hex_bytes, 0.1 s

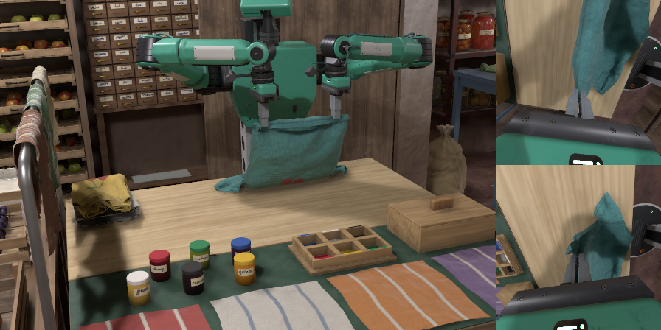R 32 439 1688, 0 100 -2, -30 2 95, 4. L 256 440 1758, 1 100 -3, -29 3 96, 4. Base. Camera 1462, -1 32 95, 100 4 0

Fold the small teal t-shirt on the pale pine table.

80275C8818197FF7FFF3F7F676388D800800800F27800800800
